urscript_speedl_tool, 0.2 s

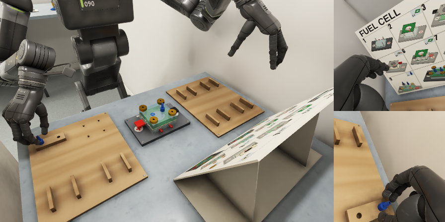R -353 405 365, -1 100 -8, -20 -8 -98, 24, tips 15 27 124, 24 66 126, 6 67 125, -10 40 66, -22 39 59. L 241 211 489, 0 100 0, -80 0 59, 96, tips 15 12 123, 21 -106 124, 4 -106 125, -13 -107 122, -28 -105 102. Base. Camera 446, 2 64 77, 100 -3 0

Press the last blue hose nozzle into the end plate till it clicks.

speedl(in_tool([-0.005, 0.001, 0.038, 0.00, 0.00, 0.00]), a=5) # right
rq_move(191) # right
set_thumb([0.000, 0.000, 0.000]) # right
set_index([0.000, 0.000, 0.000]) # right
set_middle([0.000, 0.000, 0.000]) # right
set_ring([0.000, 0.000, 0.000]) # right
set_little([0.000, 0.000, 0.000]) # right
speedl(in_tool([0.000, 0.000, 0.000, 0.00, 0.00, 0.00]), a=5) # left
rq_move(0) # left
set_thumb([0.000, 0.000, 0.000]) # left
set_index([0.000, 0.000, 0.000]) # left
set_middle([0.000, 0.000, 0.000]) # left
set_ring([0.000, 0.000, 0.000]) # left
set_little([0.000, 0.000, 0.000]) # left
set_base([0.000, 0.000, 0.00])
